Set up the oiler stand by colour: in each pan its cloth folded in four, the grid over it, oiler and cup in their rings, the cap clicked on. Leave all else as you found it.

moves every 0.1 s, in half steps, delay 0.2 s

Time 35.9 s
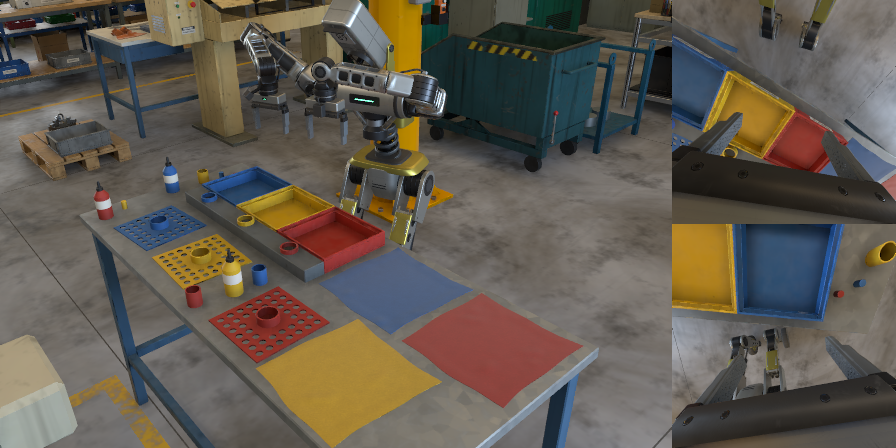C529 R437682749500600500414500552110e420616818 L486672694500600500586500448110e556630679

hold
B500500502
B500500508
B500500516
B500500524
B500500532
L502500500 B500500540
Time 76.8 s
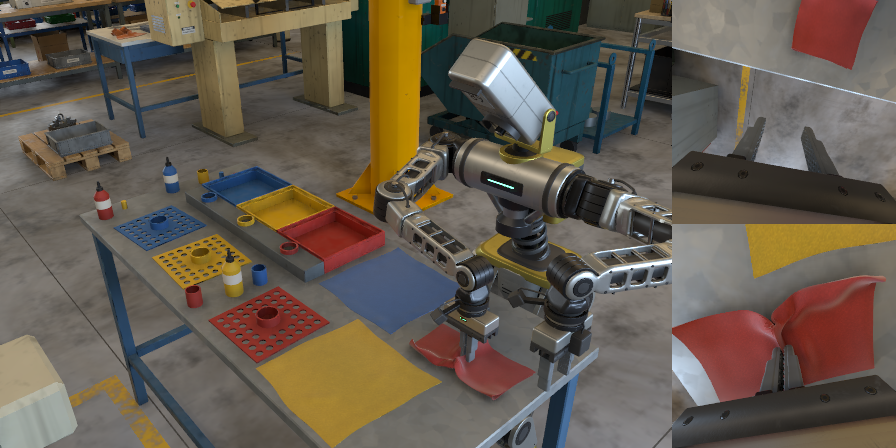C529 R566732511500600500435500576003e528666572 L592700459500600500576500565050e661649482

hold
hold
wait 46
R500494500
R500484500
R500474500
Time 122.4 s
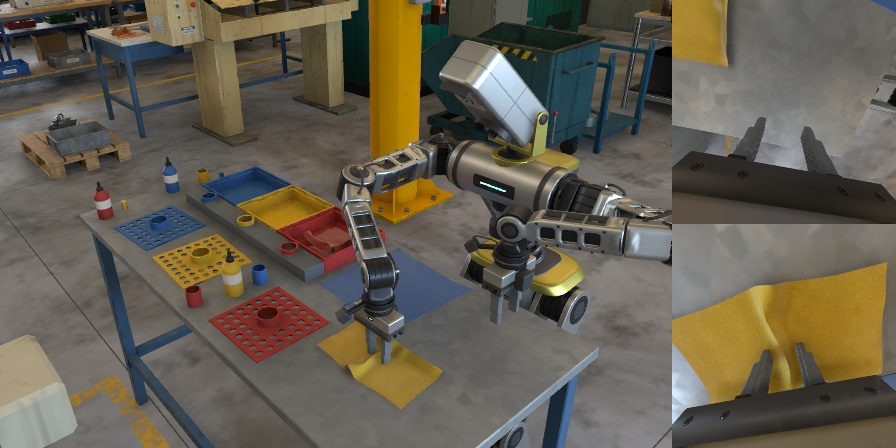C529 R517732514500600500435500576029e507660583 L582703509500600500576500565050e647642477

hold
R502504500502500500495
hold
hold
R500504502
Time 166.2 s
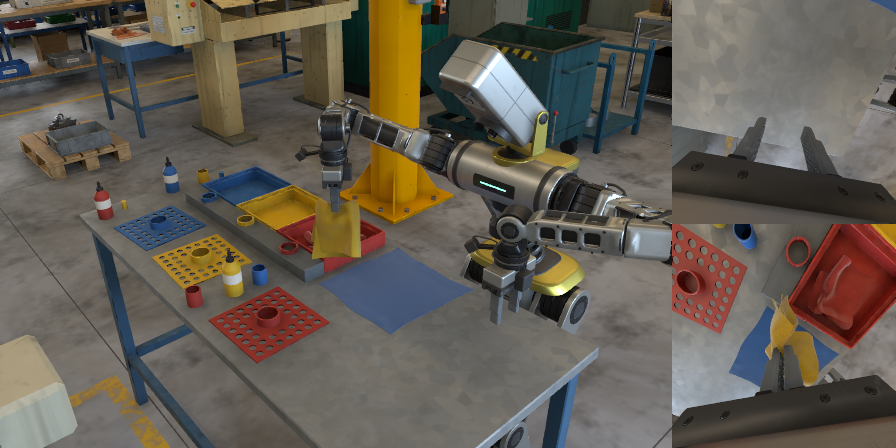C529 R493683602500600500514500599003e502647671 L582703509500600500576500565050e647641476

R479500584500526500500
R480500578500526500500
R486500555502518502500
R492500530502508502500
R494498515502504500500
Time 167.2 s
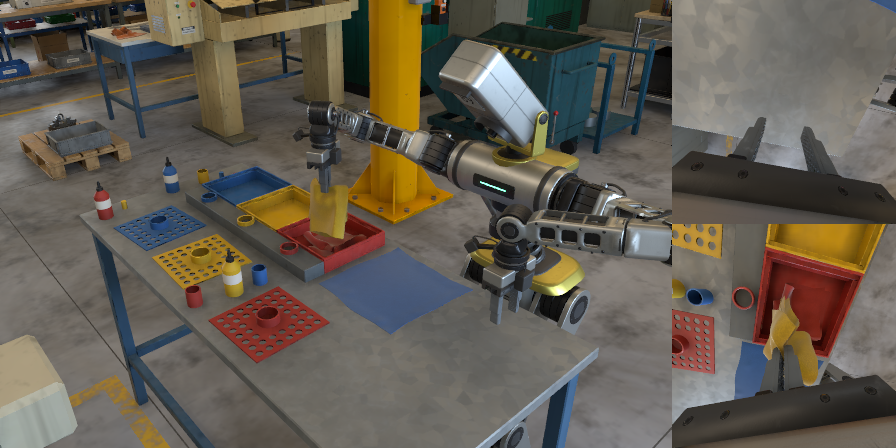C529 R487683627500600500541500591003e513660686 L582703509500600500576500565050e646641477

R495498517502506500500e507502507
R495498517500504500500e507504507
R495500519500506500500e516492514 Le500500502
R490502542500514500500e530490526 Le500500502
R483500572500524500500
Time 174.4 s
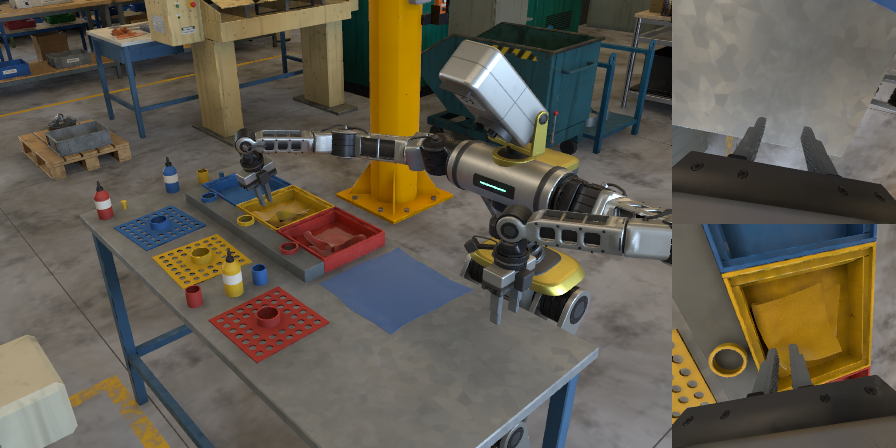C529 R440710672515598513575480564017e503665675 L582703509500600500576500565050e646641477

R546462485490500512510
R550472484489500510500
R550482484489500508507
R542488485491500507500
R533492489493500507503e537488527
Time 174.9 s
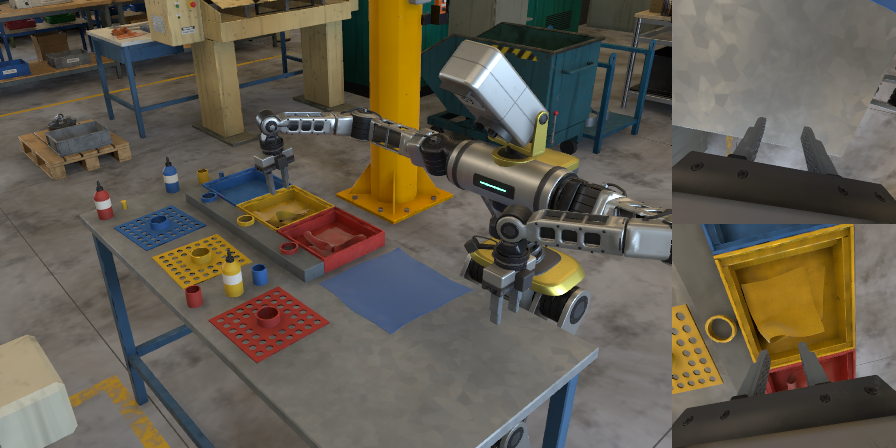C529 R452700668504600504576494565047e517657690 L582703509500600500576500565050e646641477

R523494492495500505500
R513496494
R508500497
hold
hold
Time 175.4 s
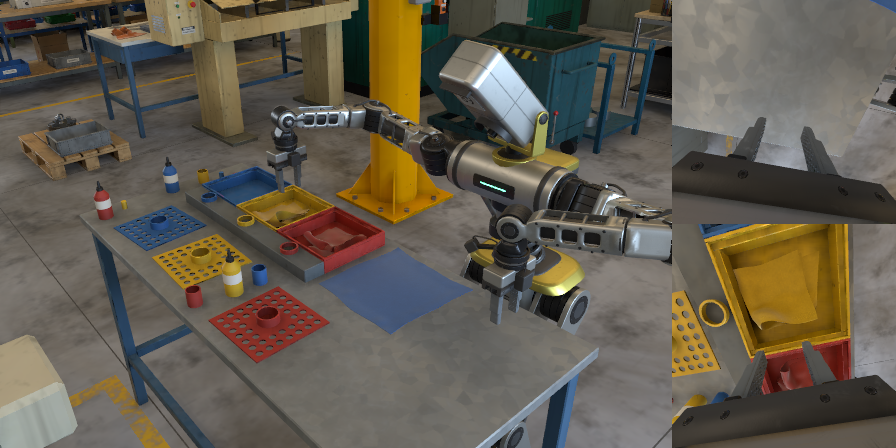C529 R458699666500600501576499565050e523655694 L582703509500600500576500565050e646641477

hold
R510500486 L492500511
R524502472 L484502525
R538502458498502500500 L476502538
R546502446 L469502547
R553504437 L462504555
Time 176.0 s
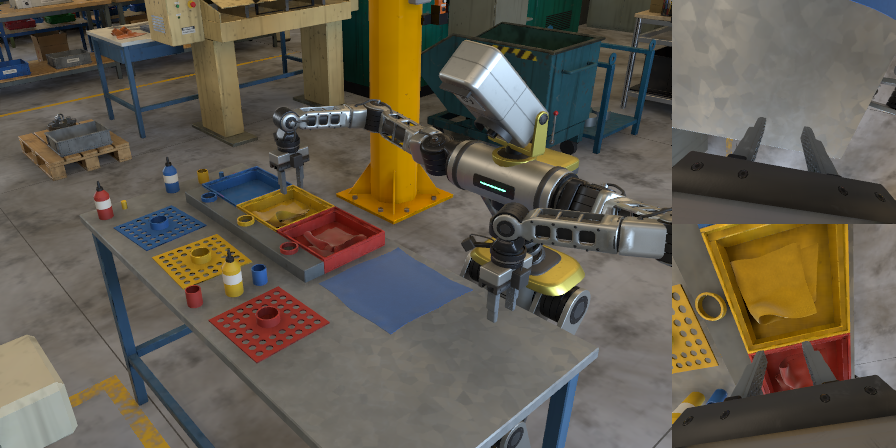C529 R462699662500600501576499565050e525654696 L580703513500600500576500565050e640639477

R558504432 L461504559
R560504430 L461504561e420478519
R560502430e489510496 L461502561500502500500e421478525
R558502430500502500500 L461502561e423484528
R558504430 L461504561e426490530
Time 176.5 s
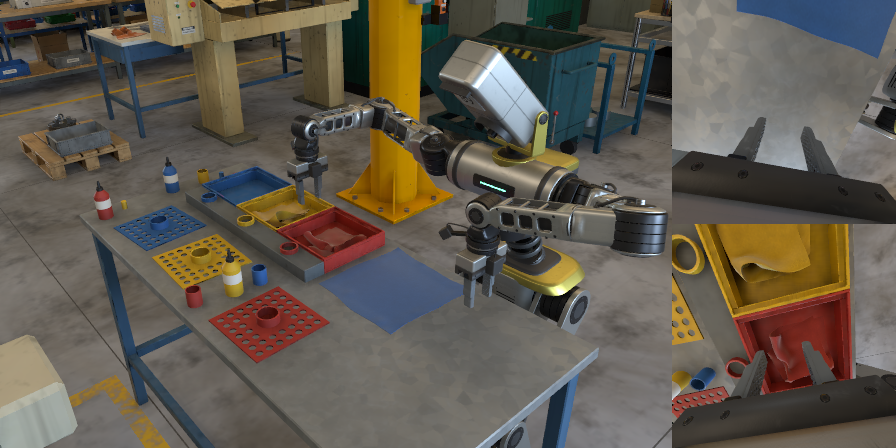C529 R477700644500600500576500564050e526654696 L570704528500600500576500565050e618634481

R560504430 L459504561e428492534
R560504430 L459504561e431494537
R558504430 L461504561500502502500e436496541
R558506430498502498500 L461508561e437500540
R560514434 L462518557e440506542
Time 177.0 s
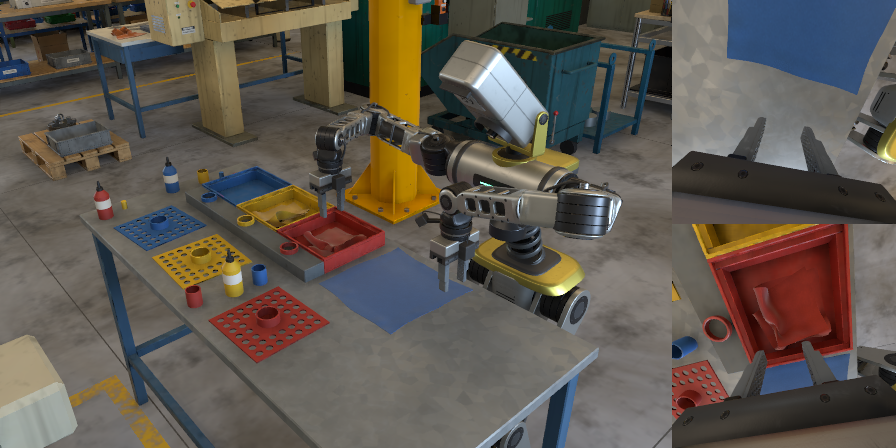C529 R494701625499600501577500564050e517658690 L558705545500600500577500564050e598631491

R559526438 L466528552502502500500e444512541
R553546449 L472544543
R545562463 L478558530
R531574477 L487564518
R515576490500502500500 L494562511
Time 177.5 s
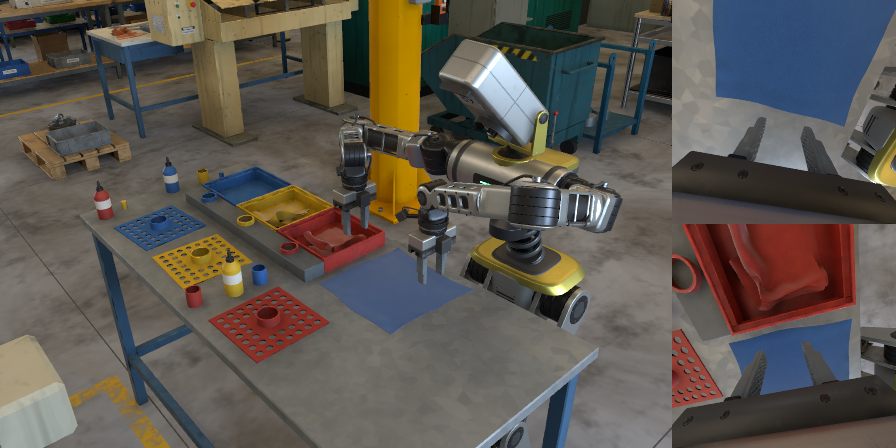C529 R509709609500600500578500563050e506663679 L549713559501600500578499563050e583636501

R506570497 L497554505
R502558500 L500546500
R500542500 L502534500
R500530500 L500524500500502500500
R500518500 L500516500
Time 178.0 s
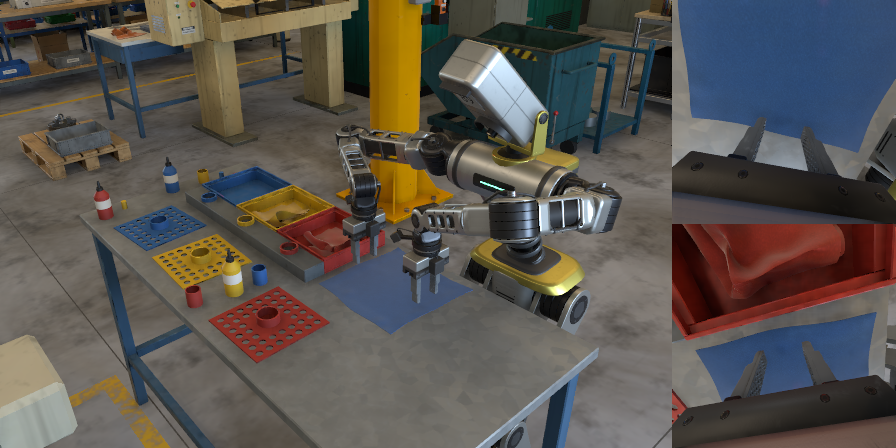C529 R512728606500600501578500562050e505668678 L548728561500600500578500563050e579644503

R500510500 L500510500
R500508500 L500508500
R500508500 L500508500
R500508500 L500508500
R500506500 L500506500
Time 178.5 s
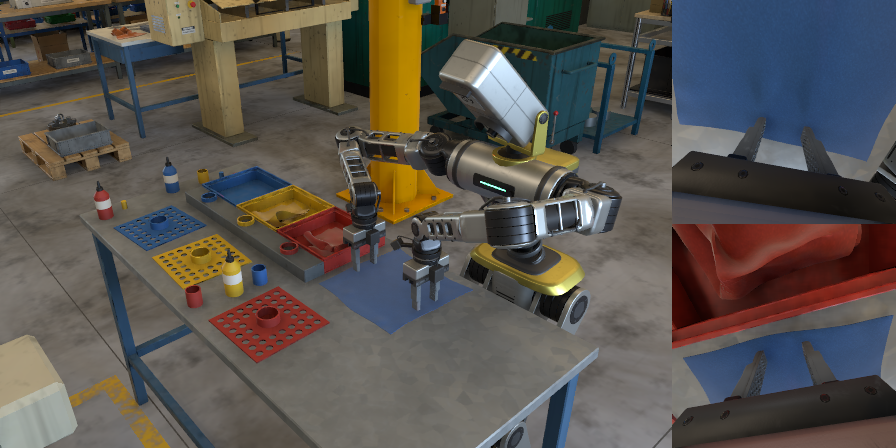C529 R512732606500600500578500562050e505669678 L548732561500600500578499562050e578646503

L500504500
hold
hold
R500504500500500498493 L500504500500500500494
hold
hold
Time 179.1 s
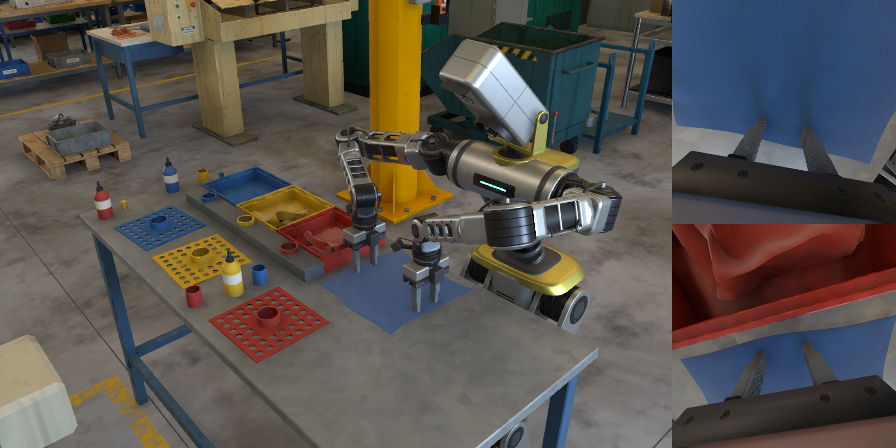C529 R512732606500600500578500562043e505669678 L548732561500600500578500562044e578646503

hold
R500504500500500500496 L500504500500500500495
hold
hold
hold
R500504500500500500495 L500504500500500500495
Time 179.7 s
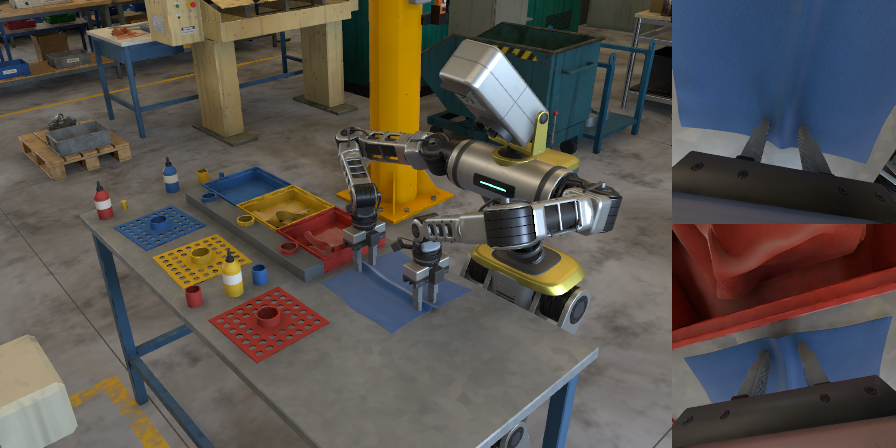C529 R512732606500600500578500562039e505669678 L548732561500600500578500562039e578646503

hold
hold
hold
R498504500500500498495 L500504500500500500495
hold
hold
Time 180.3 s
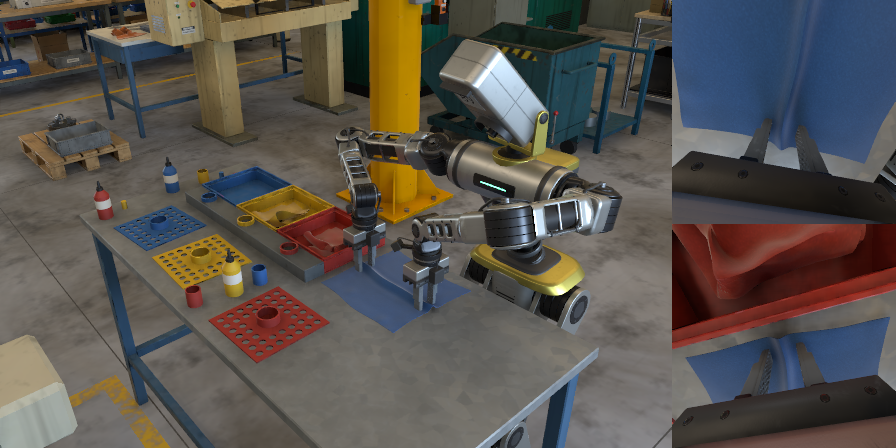C529 R512732606500600500578500562029e505669678 L548732561500600500578500562029e578646504

R500504502
R500504502502500500494 L500504500500500500494
hold
hold
hold
R500504500500500500495 L500504500500500498495
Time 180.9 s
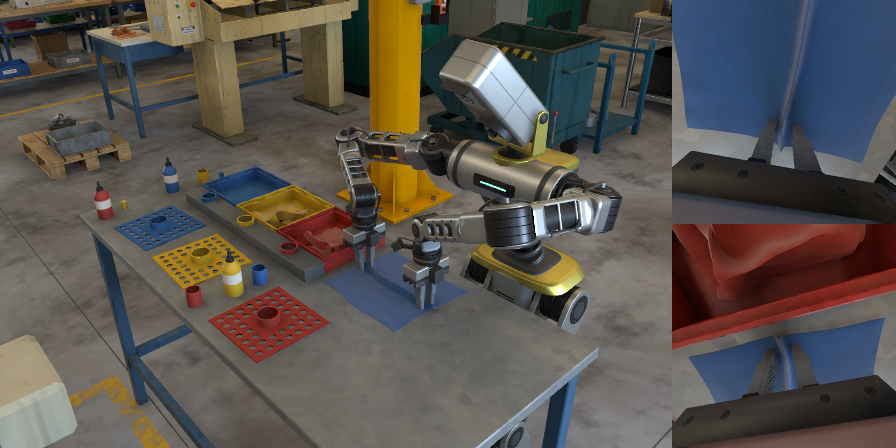C529 R512732606500600500578500562023e505669678 L548732561500600500578500562023e578646504

hold
hold
hold
R500504500500500498496 L500502500500500500496
hold
hold
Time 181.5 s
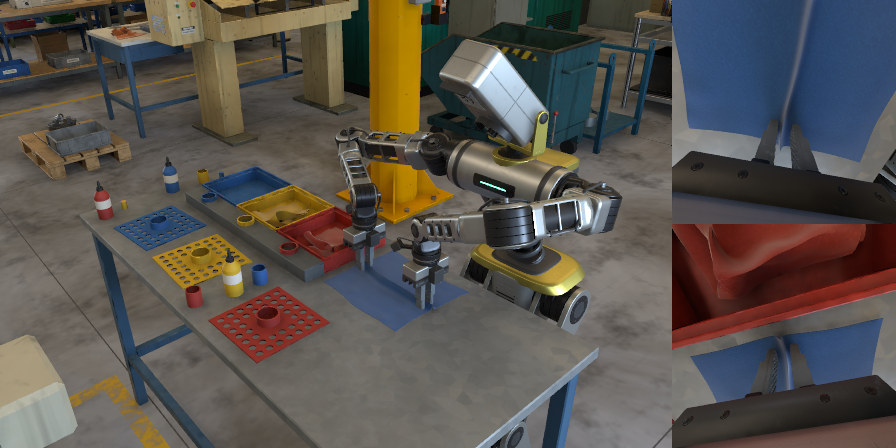C529 R512732606500600500578500562014e505669678 L548732561500600500578500562015e578646504

hold
R500504500500500500494 L500504500502500500494
hold
L500502498500500500500
hold
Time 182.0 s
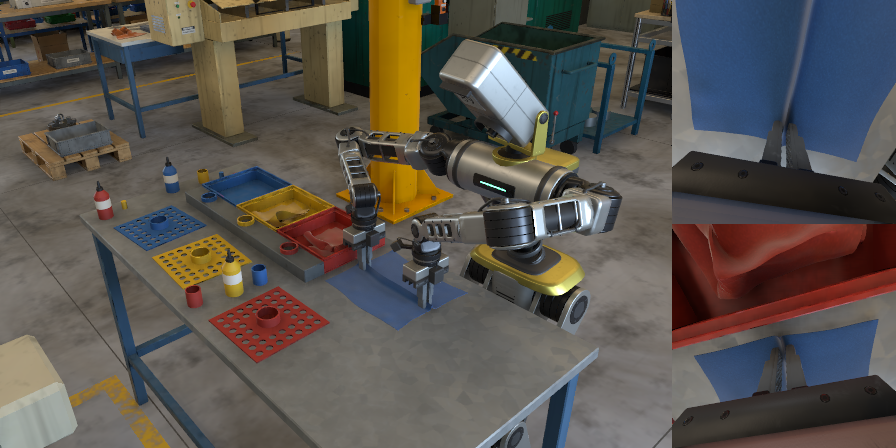C529 R512732606500600500578500562007e505669678 L548732561500600500578500562008e578646503

R500504502500500500495 L500504500500500500495
hold
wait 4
R500498500 L500498500
R500490500 L500490500
R498478498 L500476498
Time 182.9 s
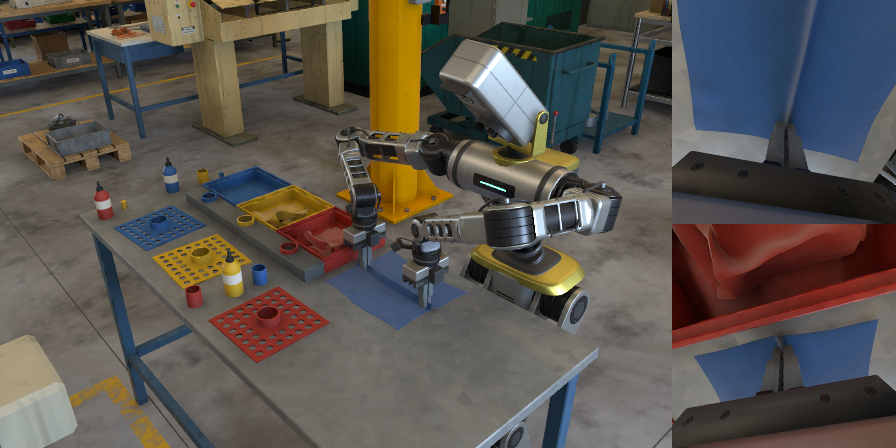C529 R512732606500600500578500563002e505669678 L548732561500600500578500562002e578646503

R500466498 L502466498
R500458498 L502458498
R501456496 L503456495
R503454493 L505454493
R503454491 L505454491
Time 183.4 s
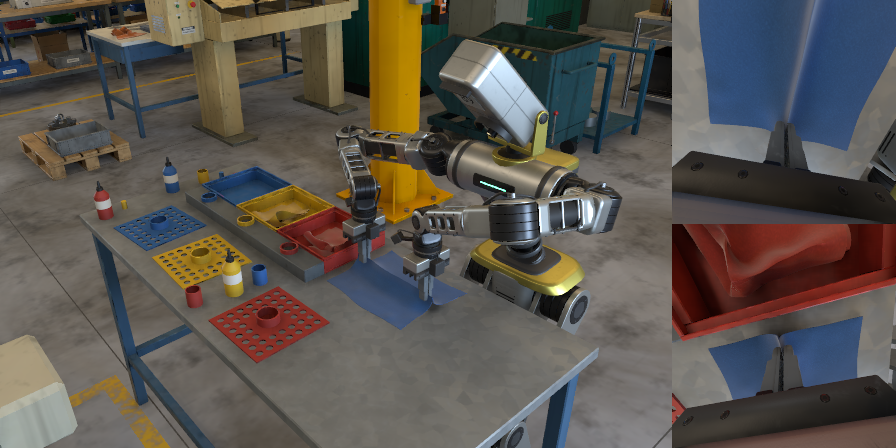C529 R512724606500600500578500562002e505667678 L548724561500600501578500562002e581641502

R504456489 L506454489e521470493
R504456487 L508456489
R506456487 L508456489
R508456485502498500500 L510456486500498500500
R507458483 L512458484500496500500
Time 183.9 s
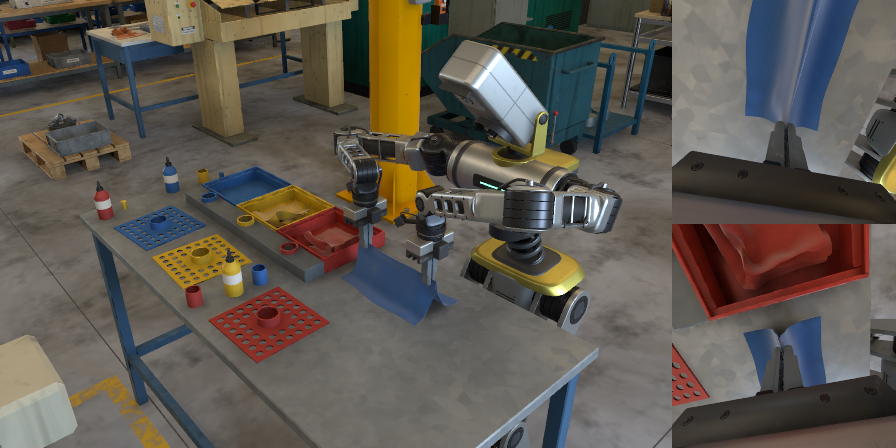C529 R513711603500600500578500563002e502667673 L550711558500600500578500562002e587634499

R507462483500498500500 L512460484
R508466487500498500500e486488474 L512464486500498498500
R506470489500498500500e488488476 L510470488500496498500
R504478489500498500500 L507478491
R503484493 L505484493
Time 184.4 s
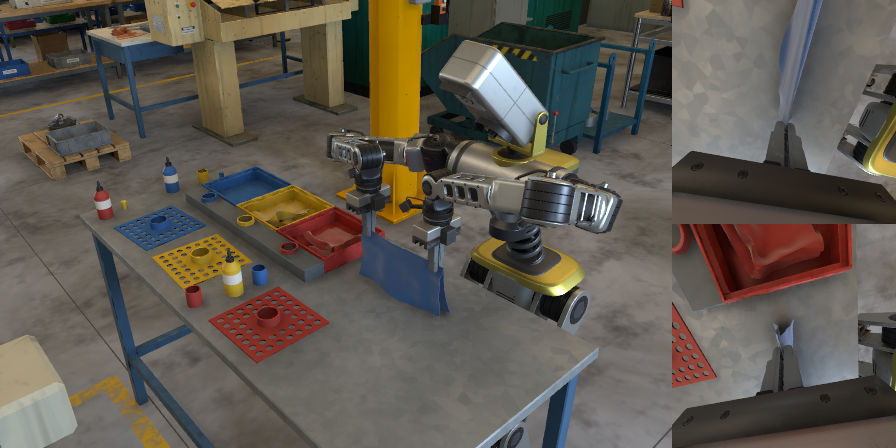C529 R516700599500600500577500564002e497665665 L553700554500600501577500564002e593629496

R501490496500498500500 L503490495
R500496498
hold
L500500500
hold
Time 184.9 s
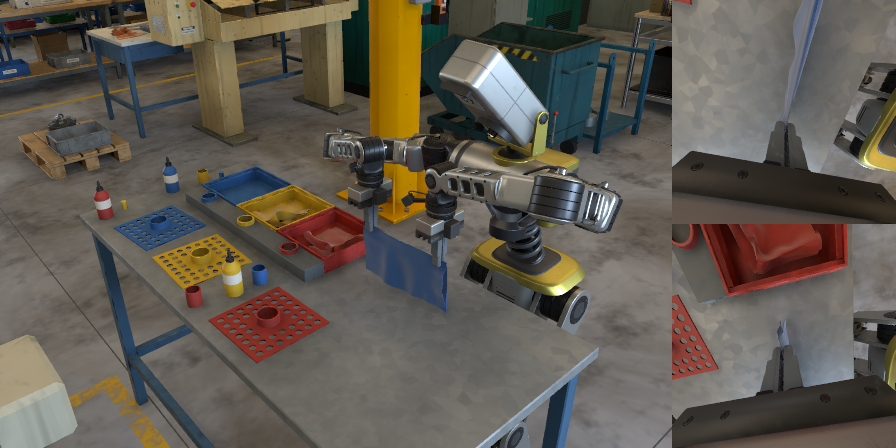C529 R516697597500600500576500565002e496665663 L554697553500600501576499565002e595628495

R500500502
R498502500 L500502498
R493508495 L495508495
R488514490 L488514490
R482520487 L483520484
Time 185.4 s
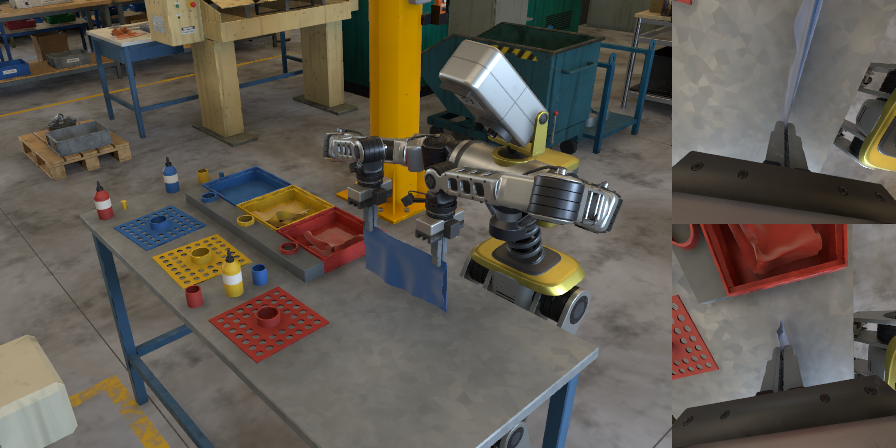C529 R516698597500600500576500565002e496665663 L554698553500600501576499565002e595629495

R477524483 L479524481
R475526482 L477526479
R475528480 L476528477
R475530480502500498500 L476530477500500498500
R475530480505500495500 L476530475503500495500
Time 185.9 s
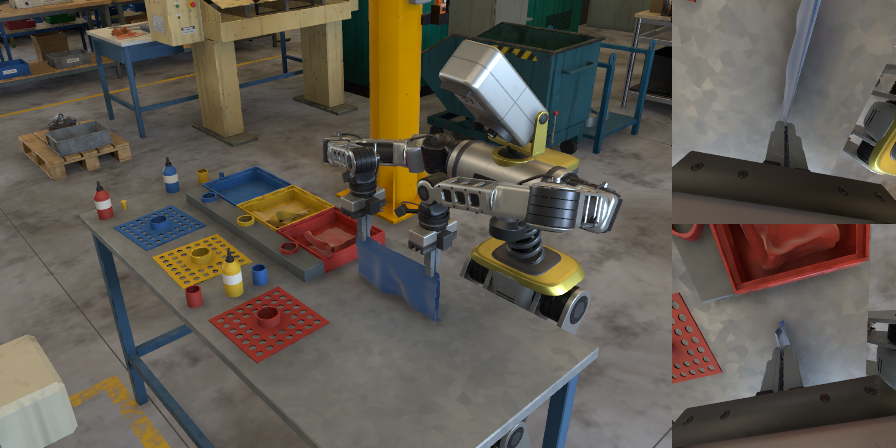C529 R510704593501600500576500565002e495669660 L548704548500600501576499565002e593633494

R475530480509500493500 L476530477507500491500
R475530480510500488500 L476530477510500488500
R475530480510500486500 L476532477512500486500
R475530480512500488500 L476532477512500486500
R475530480512500488500e490500463 L476530477510500486500
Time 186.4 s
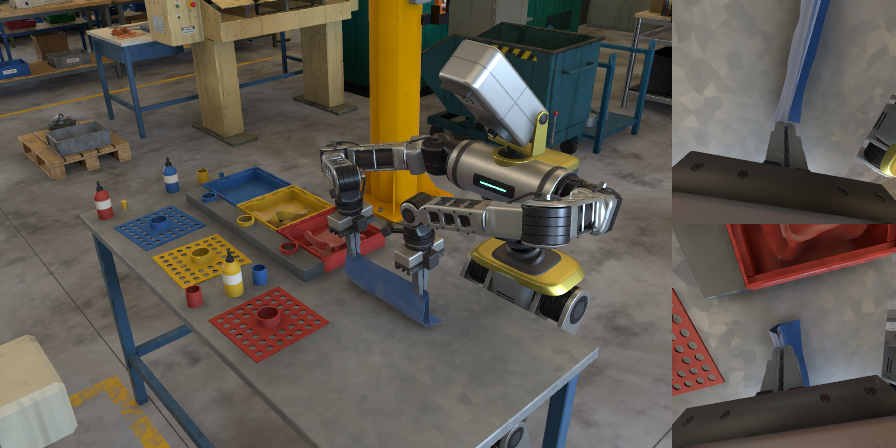C529 R504712587509599507576489565002e493673653 L541712542508599507576489564002e590642492

R475530482512500486500e490492465 L476530477510500486500
R475528482512500486500e492494461 L477530479512500486500
R475530480512500488500e492492461 L476530477512500486500
R475530480512500488500e493496457 L476530477512500486500
R475528480512500488500e495498454 L476528477512500486500
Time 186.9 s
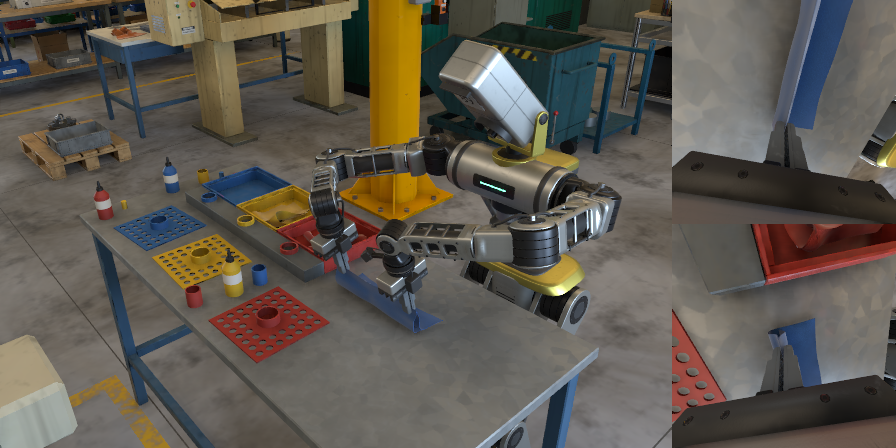C529 R497720581522596518573472562002e491672642 L535720537521596518573472562002e585653494

R475526480510500488500e496496452 L477526479510500486500
R475524482508500489500e499500456 L479526481508500489500
R479520485509500491500e499496458 L481522483507500491500
R484516488507500493500e501496465 L486518486507500491500
R486510490505500495500e502498473 L490512489505502493500
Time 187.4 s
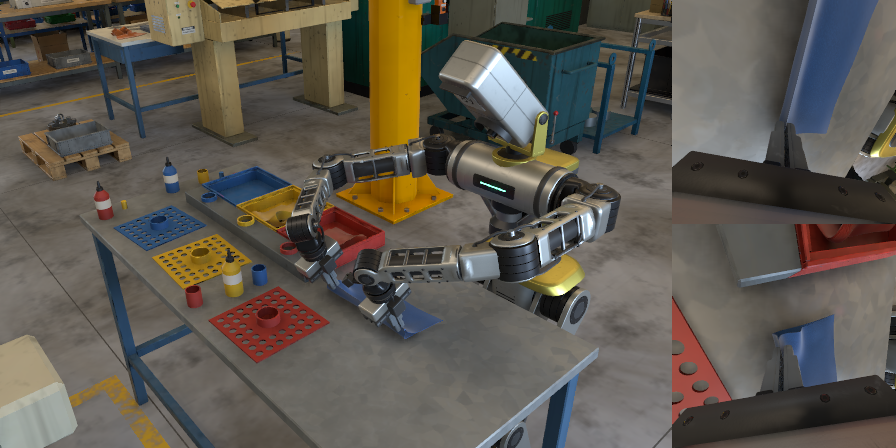C529 R491728576533590527569457559002e490672630 L528727531532591528569458559002e579662500

R491508495504500497500 L493508493503502495500
R496504499
hold
hold
hold
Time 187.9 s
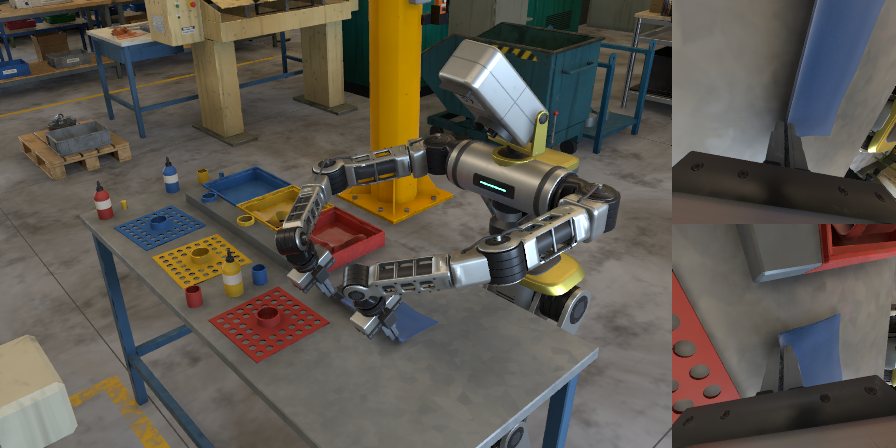C529 R488730574536588530567453557002e490672626 L526730530536588531567453557002e576665503

R498498500500500500513 L500498498500500500513
R498498500500500500514 L499496496500500500514
R495494497 L495494495
R491488491e498484486 L491490493
R488482488 L486482490
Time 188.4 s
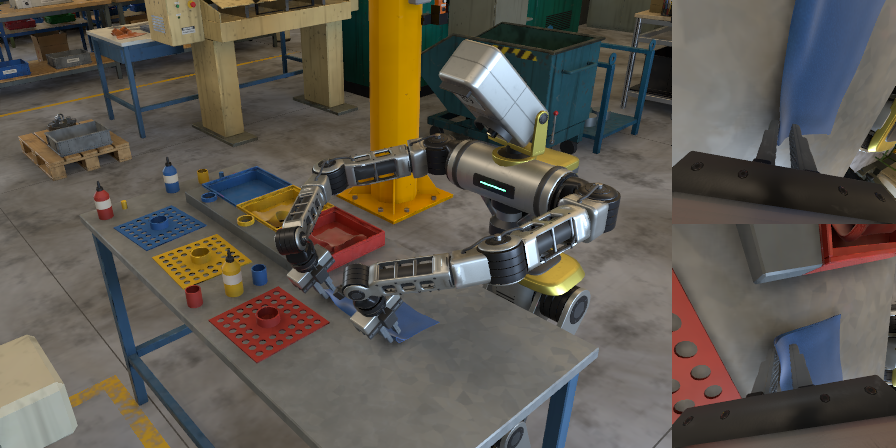C529 R488729574536588530567453557016e490672625 L526729529536588531567453557016e576664504

R486476486500500500503 L484476488500500500503
R486470486e501474482 L484470488
R488466488500498500504e499462480 L490464487498500500508
R495464493496486501500e499466492 L509454480495500505500
R504462497490472500503e497470507 L530444475493500509507
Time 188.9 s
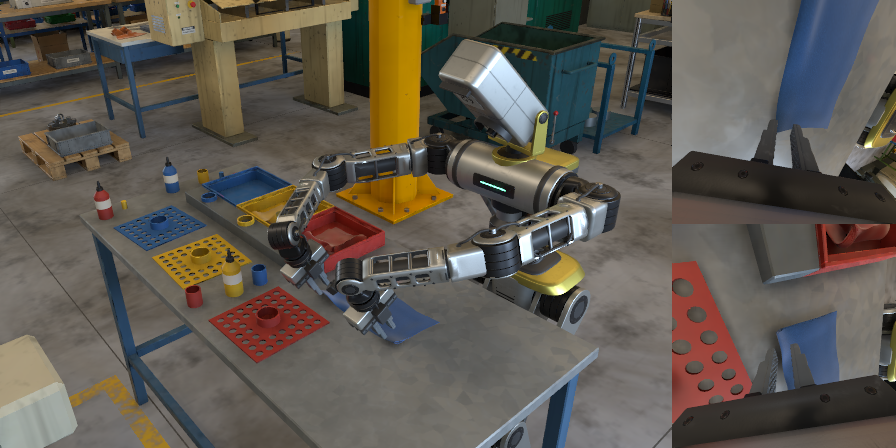C529 R484722570536588530567453558023e490665620 L522722525535588531567453557027e574662507

R510460496488466500500e500470510 L540436469492500511500
R512464496488466502504e499472508 L544442469489500510508
R512466496488466502500e500472510 L545446465489500510500
R517468495488466500503e500474510 L551452464492500511507
R523470494488466500500e502474510 L559462462492500511500
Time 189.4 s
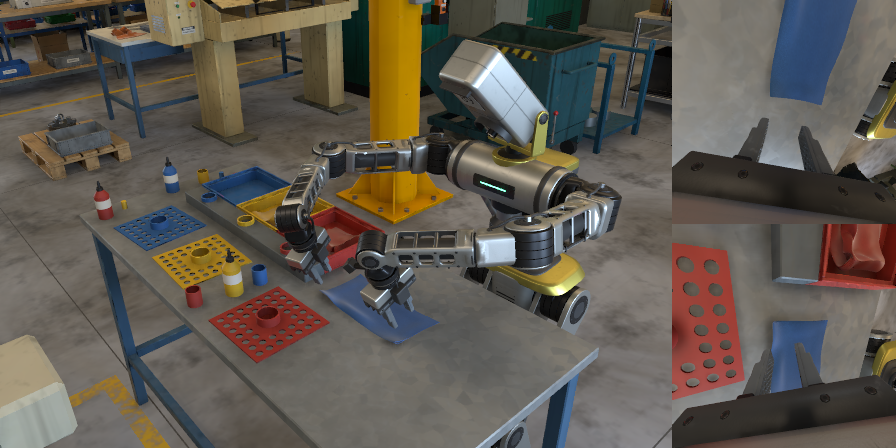C529 R486712569525592530547461579030e490657623 L533707517527594522571465561042e589648492

R525474492488466500504 L563470462491500509507e577470462
R529478491488466500500 L565476461491500509500
R531482491488468502503 L565478461491500509508
R535488492488468502500 L567484461491500509500
R535492490488466500503 L567482461491500509507
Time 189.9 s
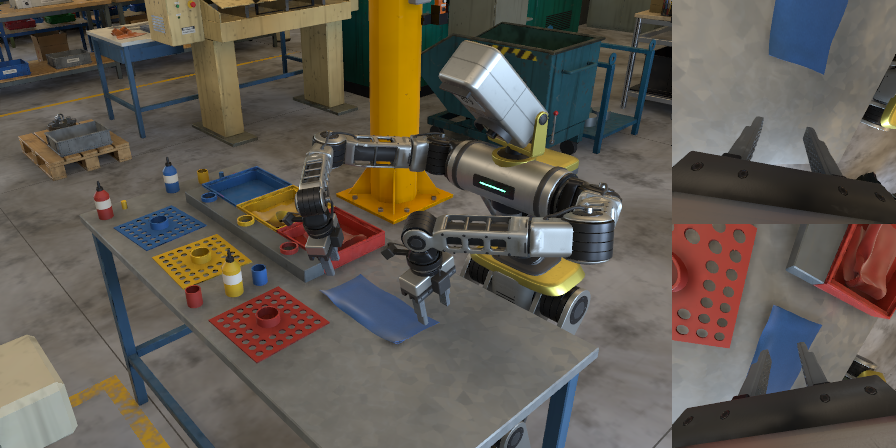C529 R494706567515595526518471594040e490652625 L550698507516598514574479563064e611640481

R535494490490466500500 L567482461491500509500
R537496490490466500503 L565482461491500509507
R537498490488466500500 L563482462491500509500
R537498490488468500504 L559482464491500509504e581502497
R537498490488468500500 L552486470493500507500e569504501
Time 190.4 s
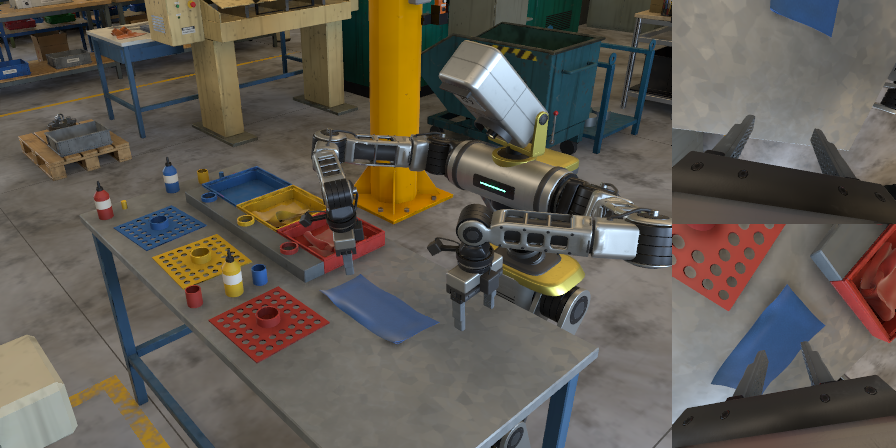C529 R504704565507598519487482597046e490651626 L568693496506600506576492565078e635640476

R537500490488466502503 L543490475493500505500e555506503
R537504492488466502500 L531492481494500503500
R537506490488466500503 L522494486496500503500
R531512491488468500500 L511498494
R525518494490470500500 L504498499500500500503
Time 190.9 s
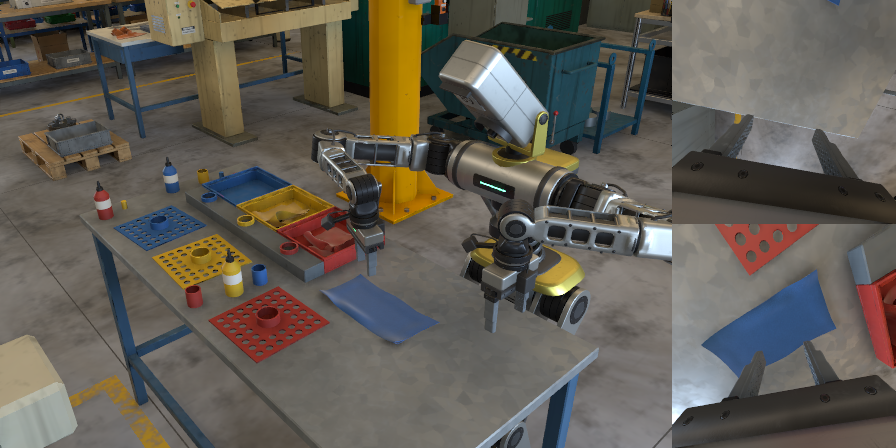C529 R514704562502600509456493590056e490652626 L579691490500600500576500565082e649642477

R516520498492474499500
R510520498492478499503 L500500500
R504518497494484501500
R500512500496490501500
R500506500
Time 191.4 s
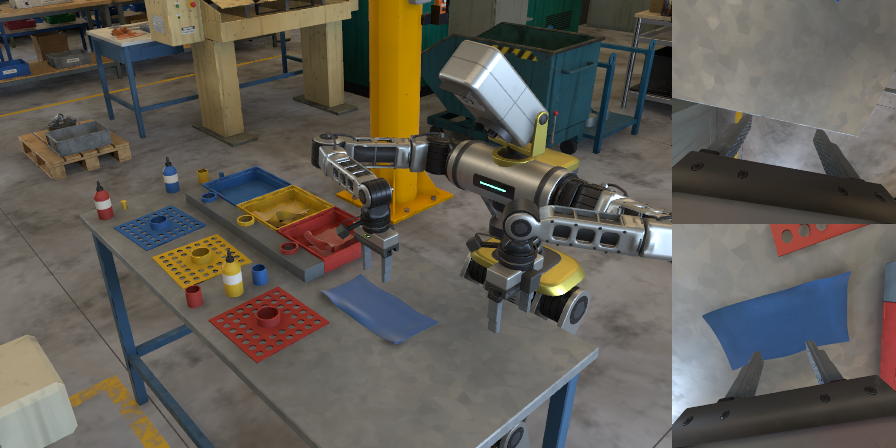C529 R518710561500600501437499577059e489655627 L579690490500600500576500565085e650642477

hold
R500500500500500500500
hold
R500504500
R500526498
R497550494
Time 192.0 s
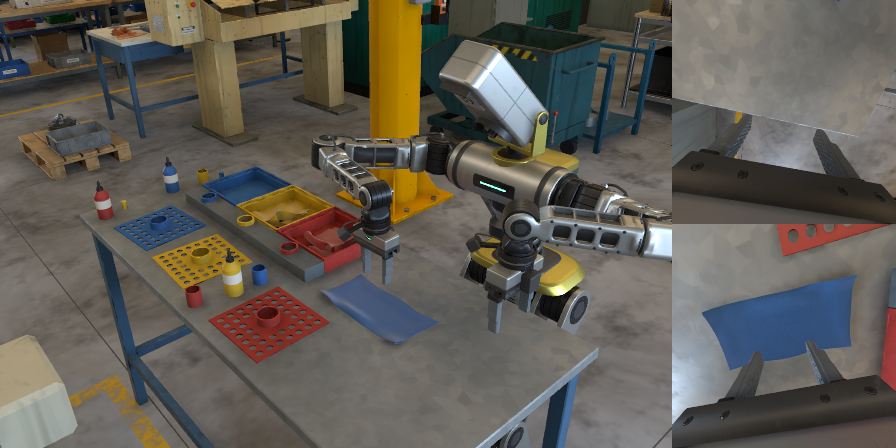C529 R518711561500600500435500576059e489656627 L579690490500600500576500565085e650642477

R497564494
R499568496
R500562498
R500548500e501518496
R500530500e500508500
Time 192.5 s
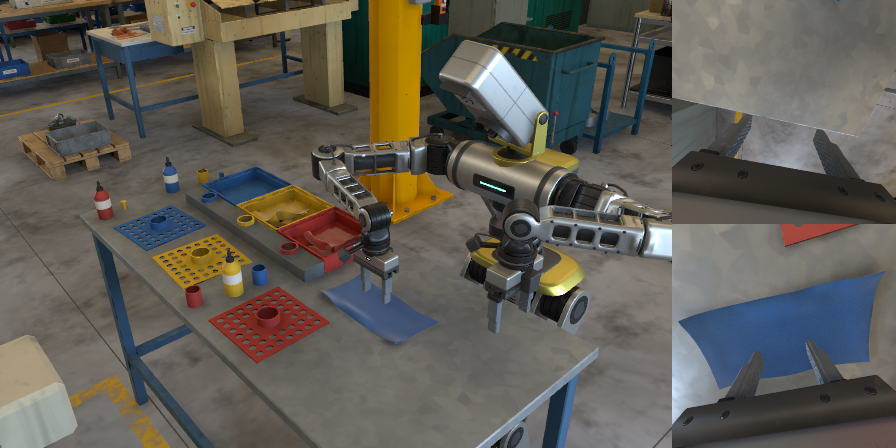C529 R518727560500600500435500576059e489664626 L579690490500600500576500565085e650642477

R500514500e500504500
R500510500
R500510500
R500510500
R500508500
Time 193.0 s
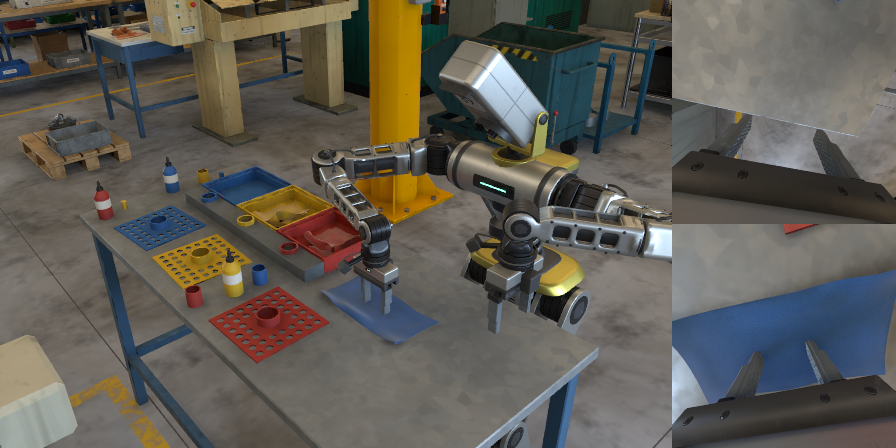C529 R518732560500600500435500576059e489665625 L579690490500600500576500565085e650642477

hold
hold
R500508500500500500494
hold
hold
hold
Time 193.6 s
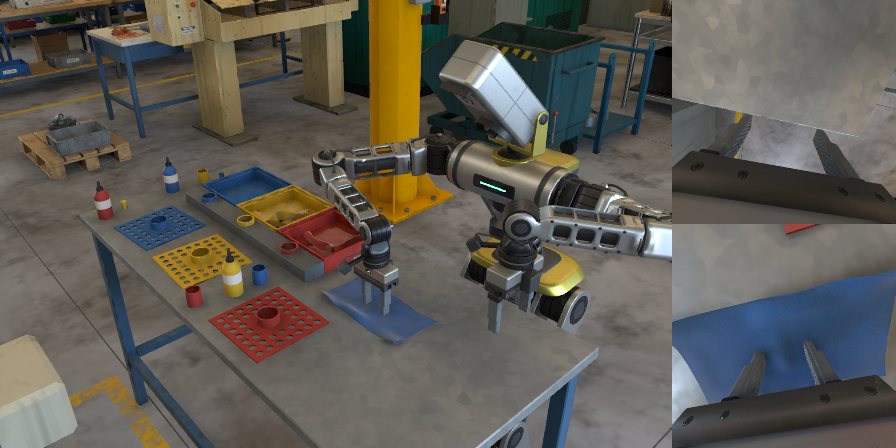C529 R518732560500600500435500576054e489666625 L579690490500600500576500565085e650642477

R500508502502500500495
hold
hold
hold
R500508502500500498494
hold
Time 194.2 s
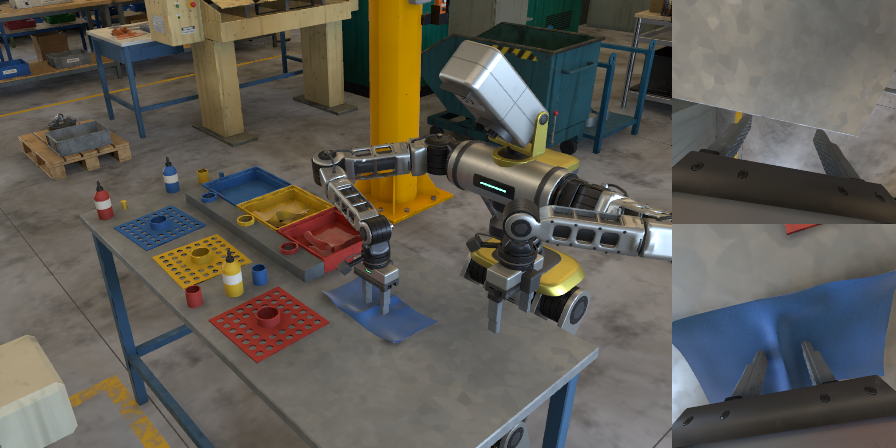C529 R518732560500600500435500576049e489666625 L579690490500600500576500565085e650642477

R500508502502500500500
hold
R500508502500500500496
hold
hold
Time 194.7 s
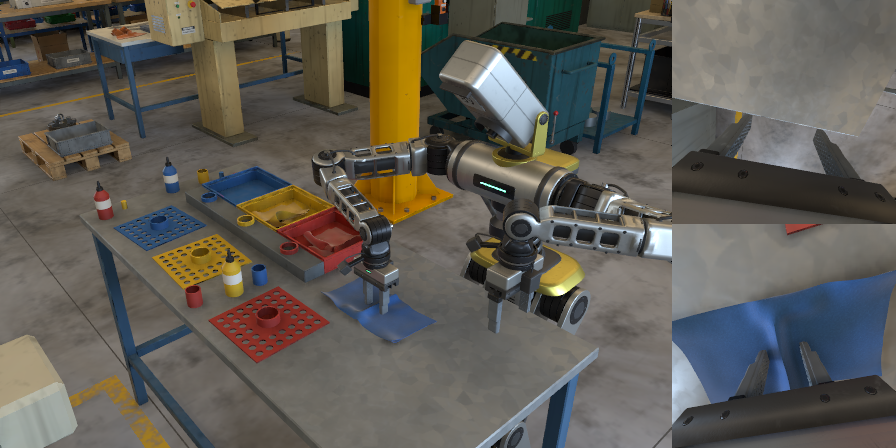C529 R518732560500600500435500576040e489666625 L579690490500600500576500565085e650642477

hold
R500508502502500498493
hold
hold
hold
R500508502500500500495
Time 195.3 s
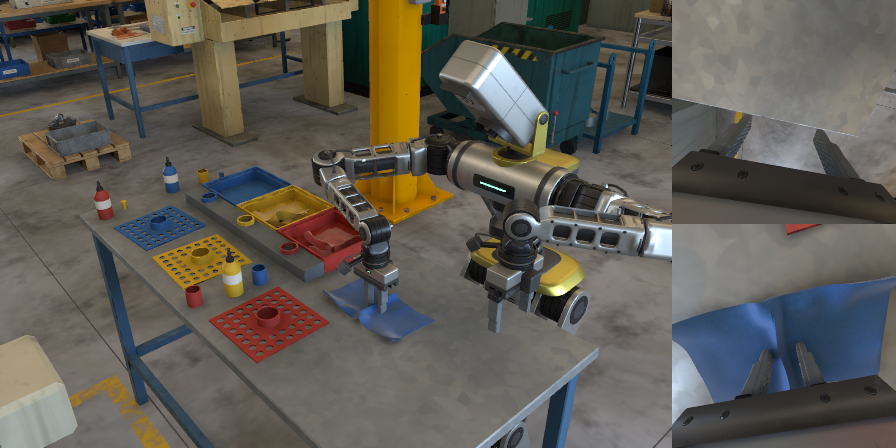C529 R518732560500600500435500576034e489666625 L579690490500600500576500565085e650642477

hold
hold
hold
R500508502502500500494
hold
hold
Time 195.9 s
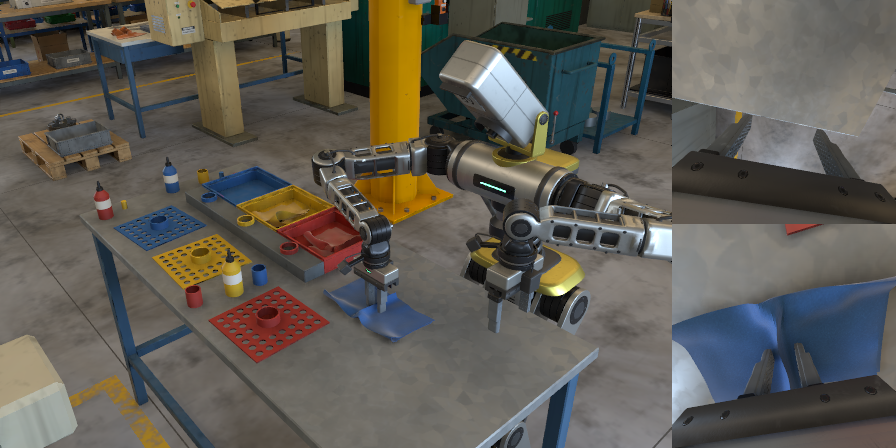C529 R518732560500600500435500576024e489666625 L579690490500600500576500565085e650642477

hold
R500508502500500498494
hold
hold
R500508502502500500500
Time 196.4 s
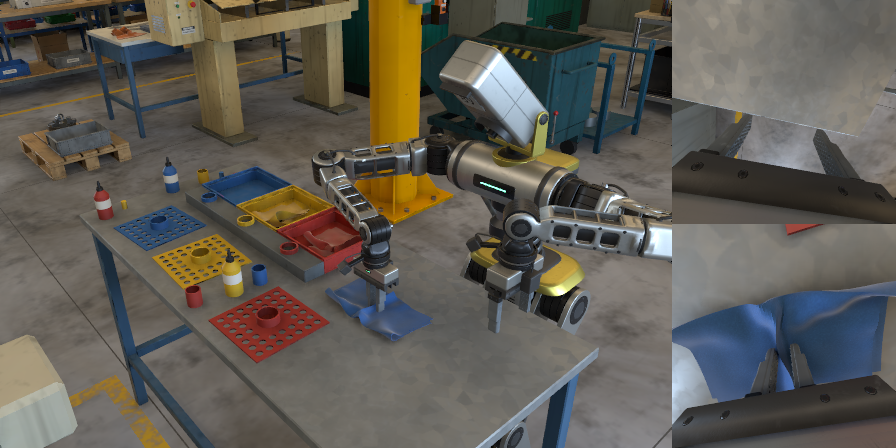C529 R518732560500600499435501576019e489666625 L579690490500600500576500565085e650642477

R500508502502500500495
hold
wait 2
R500508502502500500494
hold
hold
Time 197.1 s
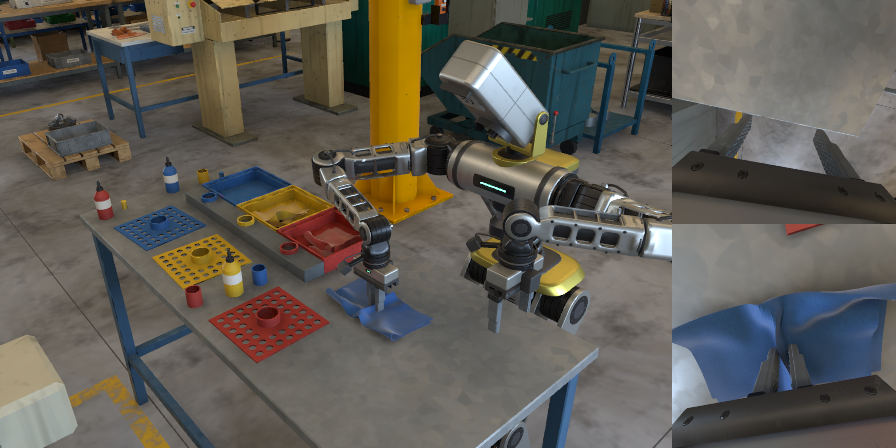C529 R518732560500600500435500576009e489666625 L579690490500600500576500565085e650642477

hold
R500508502500500498495
hold
hold
hold
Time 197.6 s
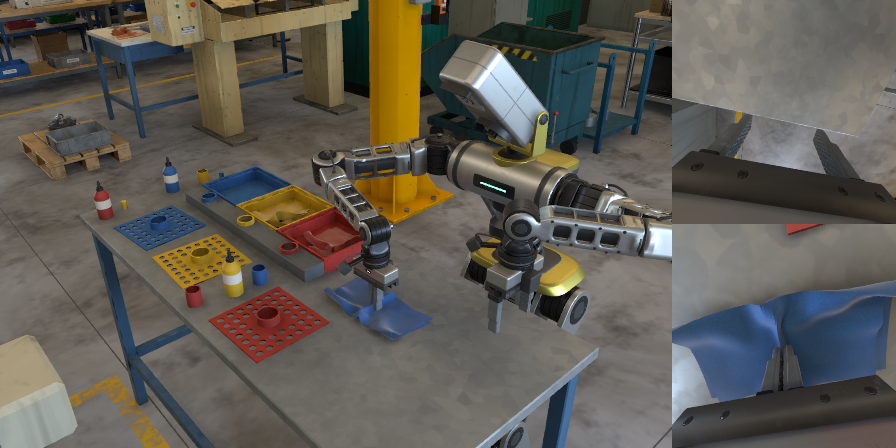C529 R518732559500600500435501576002e489666625 L579690490500600500576500565085e650642477

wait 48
R501506504502500500511
R501504504502500500517
R500504502
R500504502500500500509
hold
R500504502502502500508
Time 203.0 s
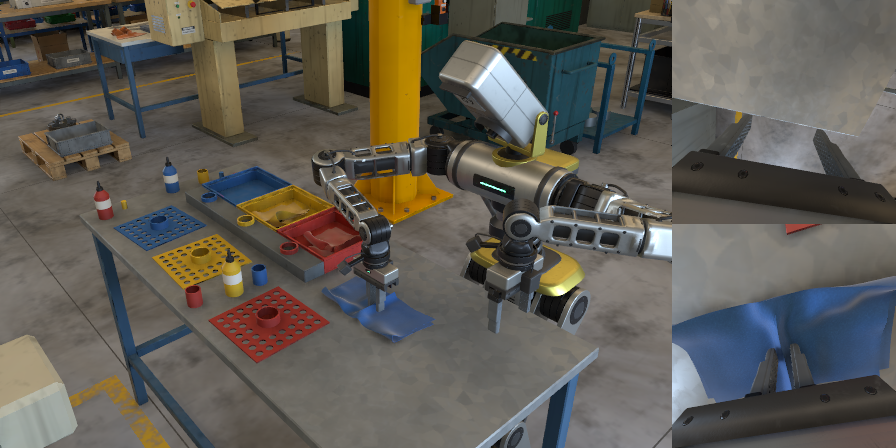C529 R518732560500600500435500576027e489666625 L579690490500600500576500565085e650642477

hold
R500504502500500500509
hold
R500504500500500500507
hold
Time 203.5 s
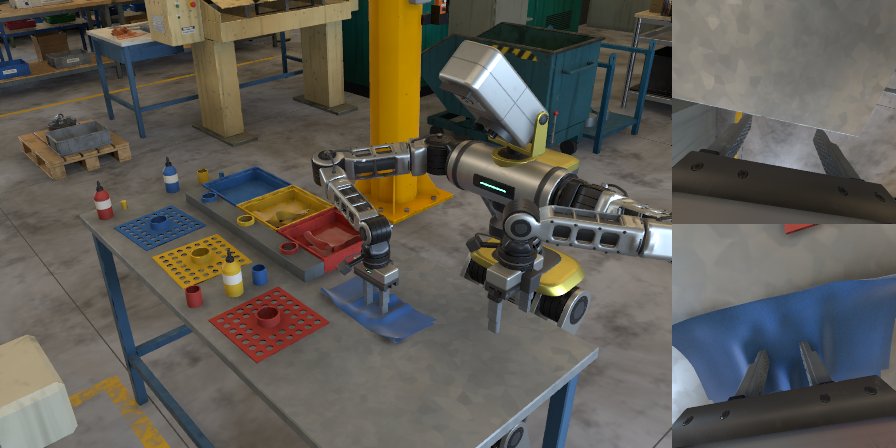C529 R518732560500600500435500576043e489666625 L579690490500600500576500565085e650642477

R500504502502500500507
hold
hold
hold
R500502502
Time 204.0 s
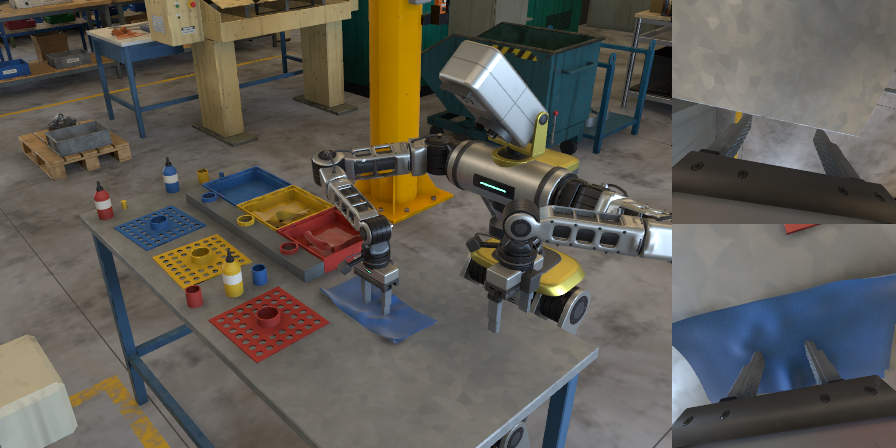C529 R518732560500600500435500576057e490666625 L579690490500600500576500565085e650642477

R500492502
R498480500
R491470491
R483468484500500500503
R479476481
R477486479
